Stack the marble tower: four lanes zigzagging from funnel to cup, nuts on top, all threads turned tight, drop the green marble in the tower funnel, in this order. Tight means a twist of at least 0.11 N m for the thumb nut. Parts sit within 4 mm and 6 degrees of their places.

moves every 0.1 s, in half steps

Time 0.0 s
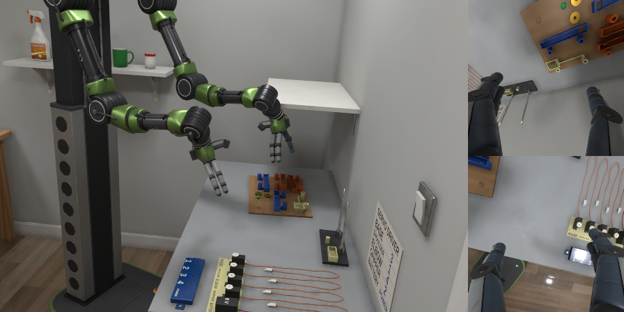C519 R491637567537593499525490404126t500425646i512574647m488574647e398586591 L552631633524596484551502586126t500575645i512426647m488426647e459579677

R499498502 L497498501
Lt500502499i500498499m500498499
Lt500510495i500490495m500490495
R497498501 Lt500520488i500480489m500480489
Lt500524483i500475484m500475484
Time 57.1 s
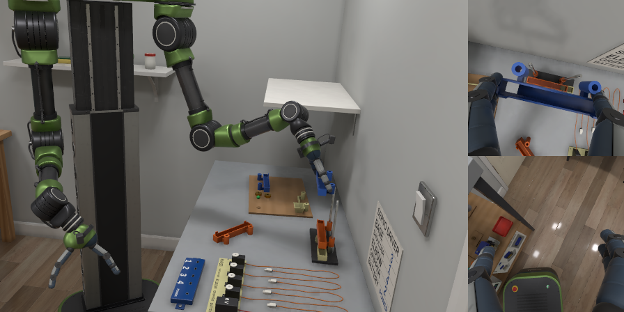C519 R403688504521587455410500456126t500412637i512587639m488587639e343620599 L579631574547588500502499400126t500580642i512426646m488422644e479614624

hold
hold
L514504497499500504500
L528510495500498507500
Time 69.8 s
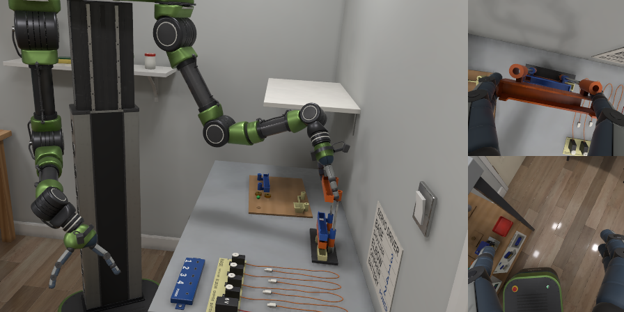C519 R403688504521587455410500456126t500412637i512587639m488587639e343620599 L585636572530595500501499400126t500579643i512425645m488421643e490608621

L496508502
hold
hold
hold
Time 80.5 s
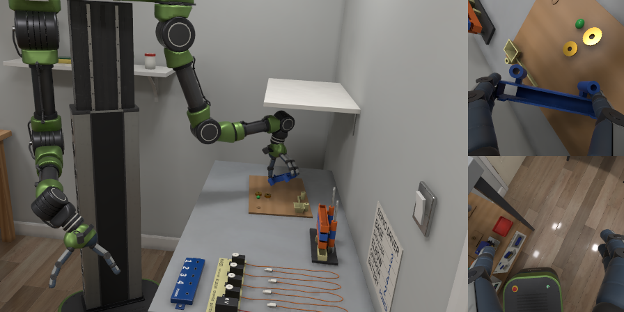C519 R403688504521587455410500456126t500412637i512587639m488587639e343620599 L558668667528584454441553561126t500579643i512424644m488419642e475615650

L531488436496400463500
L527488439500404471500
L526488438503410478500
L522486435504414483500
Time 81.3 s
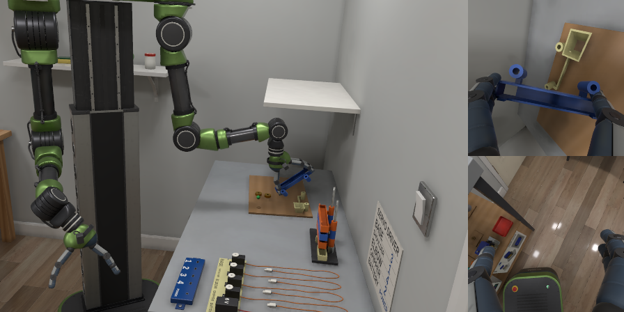C519 R403688504521587455410500456126t500412637i512587639m488587639e343620599 L568662644564575515426566484126t500579643i512424644m488419642e459620639

L518460406486420507500
L518450396477422509500
L517444390469428510500
L516440388464434507500
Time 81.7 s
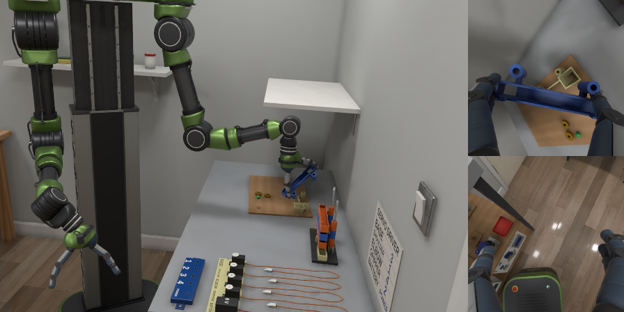C519 R403689504521587455410500456126t500412637i512587639m488587639e343620599 L572654625549582531440557444126t500579643i512424644m488419642e470618634

L513436388461442505500
L513436388458450501500
L512434390458454498500
L514432391456460497500
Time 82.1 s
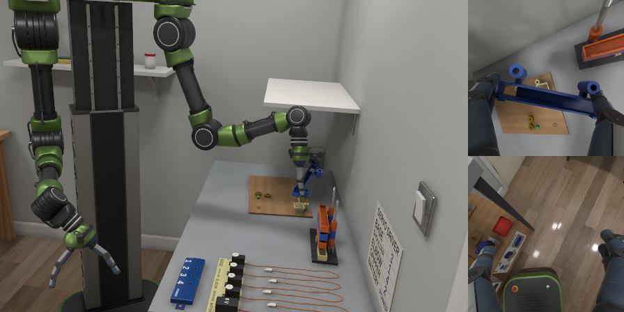C519 R403688504521587455410500456126t500412637i512587639m488587639e343620599 L574643605539589524463539416126t500579643i512424644m488419642e479614629

L513432392456462494500
L513432392456464490500
L513434392457466488500
L511436394457466485500i500513505
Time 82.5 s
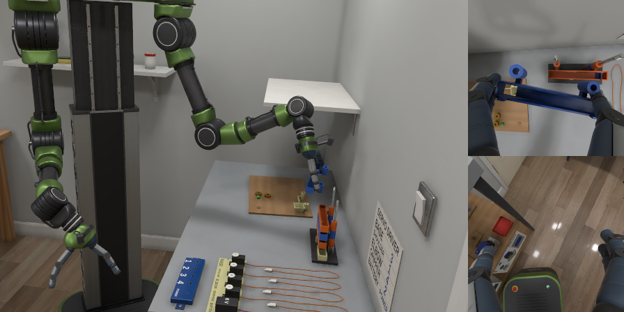C519 R403688504521587455410500456126t500412637i512587639m488587639e343620599 L577632585541591509485517403126t500579643i512424644m488419642e483613625

L510444403458466484500
L506476431467472485500
L500510464480482491500
L498524489
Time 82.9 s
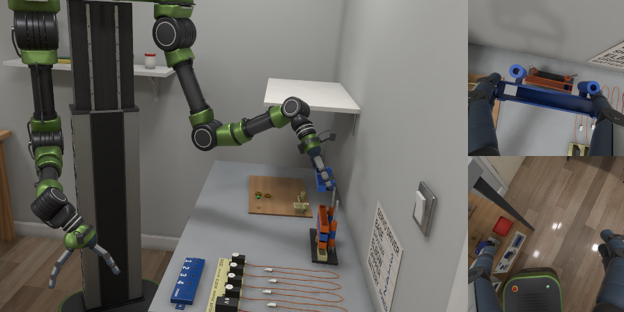C519 R403689504521587455410500456126t500412637i512587639m488587639e343620599 L578629573546589500501500400126t500579643i512424645m488419642e480613623

L498518499
L499508502
hold
hold
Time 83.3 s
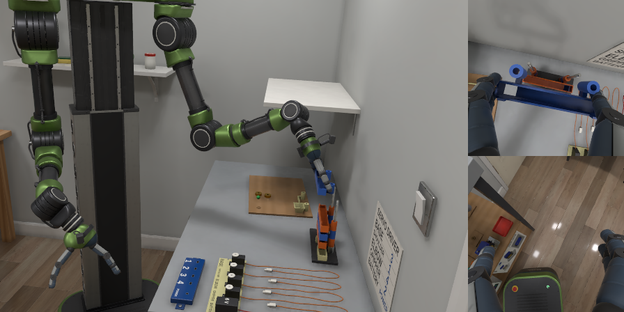C519 R403688504521587455410500456126t500412637i512587639m488587639e343620599 L579631573546589500501499400126t500579643i512424645m488419642e479614624

L497500501
hold
hold
hold
L513504499
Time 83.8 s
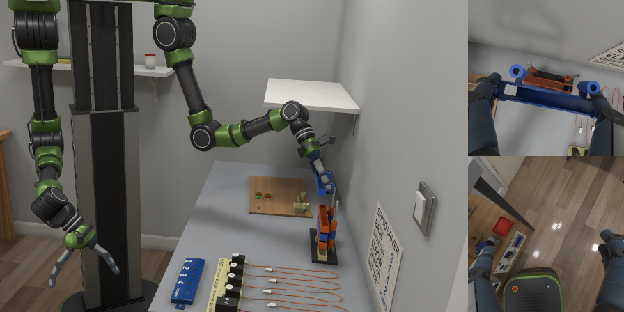C519 R403688504521587455410500456126t500412637i512587639m488587639e343620599 L579631573547589500501499400126t500579643i512424645m488419642e479614624

L529512496499502502500
L535520495498502503500
L529522496
L517520500
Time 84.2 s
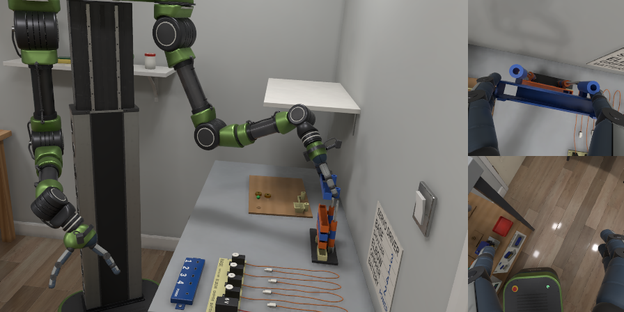C519 R403689504521587455410500456126t500412637i512587639m488587639e343620599 L584635572545589499500499400126t500579643i512424645m488419642e483612623

L507514500
L499510502500500500500
L494508501
L494506501
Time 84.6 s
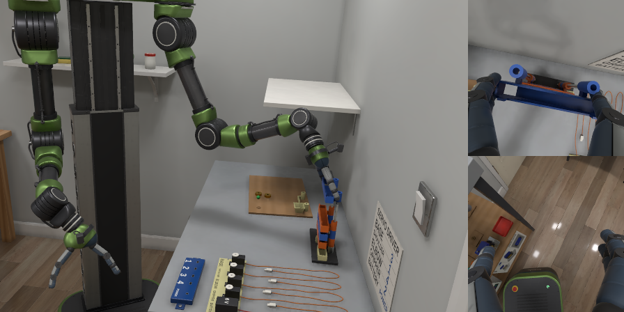C519 R403688504521587455410500456126t500412637i512587639m488587639e343620599 L585637572545589499500498400126t500579643i512424645m488419642e484612623

hold
hold
hold
L499512502
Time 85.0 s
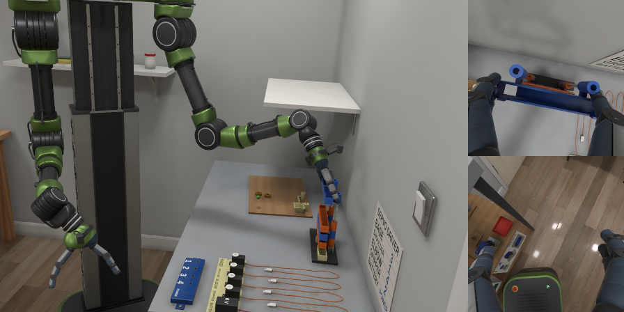C519 R403688504521587455410500456126t500412637i512587639m488587639e343620599 L585638572545589499500499400126t500579643i512424645m488419642e483612623

L499530502
L497554501
L497568501
L497568501
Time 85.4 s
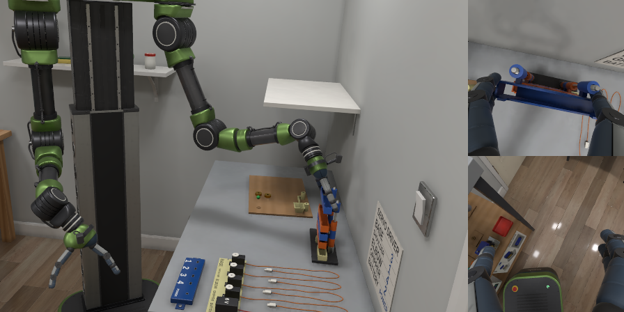C519 R403688504521587455410500456126t500412637i512587639m488587639e343620599 L585648572545589499500499400126t500579643i512424645m488419642e482613623

L497556501
L497538501
L496524502
hold
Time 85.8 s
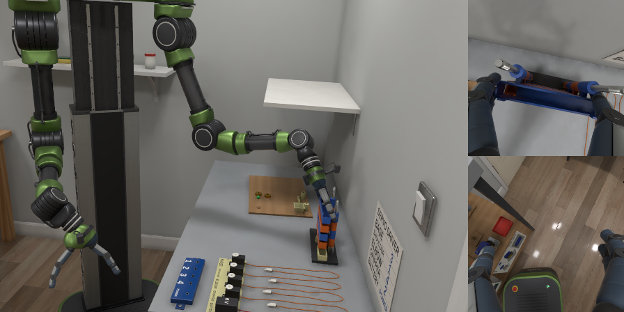C519 R403688504521587455410500456126t500412637i512587639m488587639e343620599 L585655572545589499500499400126t500579643i512424645m488419642e481613624

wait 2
Lt500489504i500507502m500508503
Lt500501500i500500501m500500501
Lt500502499i500498500m500499499
Lt500503498i500497499m500498498
Lt500503498i500497499m500497498
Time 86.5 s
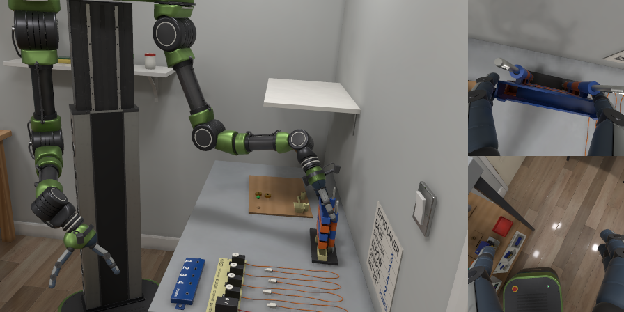C519 R403688504521587455410500456126t500412637i512587639m488587639e343620599 L585655572545589499500499400126t500582641i512421644m488417641e480613624

L498498499t500507495i500492495m500493495
Lt500509494i500491493m500494496
L497498501t500509494i500493495m500498499
Lt500507495m500501501
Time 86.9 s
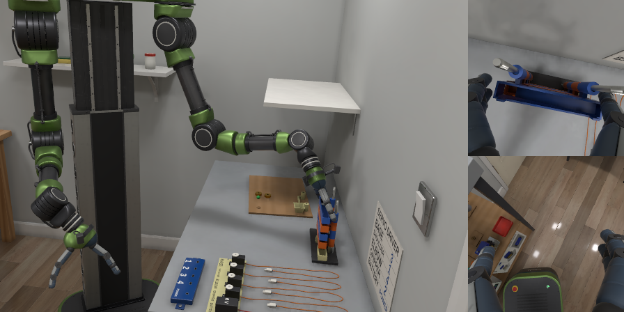C519 R403688504521587455410500456126t500412637i512587639m488587639e343620599 L585655572545589499500499400126t500591635i512413638m488412637e481613624

Lt500502498
Lt500499501i500500501
Lt500497502i500501500
Lt500497503
Li500501500
L497488501
